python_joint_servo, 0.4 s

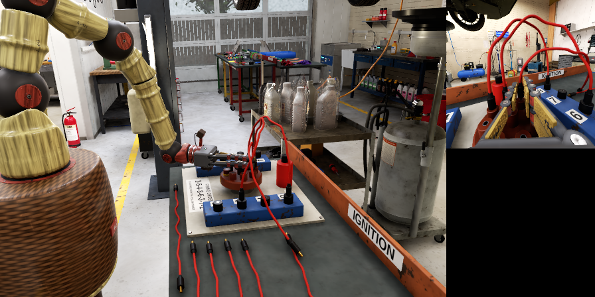R joints -45 17 91 55 -115 80 -16, 600 216 129, 95 -32 -4, -32 -95 1, 13. Torso joints 336. Base. Camera 479 -814 548, 3 94 -34, 100 -5 -4
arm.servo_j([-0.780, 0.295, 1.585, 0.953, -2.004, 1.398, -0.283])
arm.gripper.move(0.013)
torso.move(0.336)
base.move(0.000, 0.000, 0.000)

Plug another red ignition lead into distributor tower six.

arm.servo_j([-0.771, 0.331, 1.579, 0.942, -2.004, 1.360, -0.285])
arm.gripper.move(0.000)
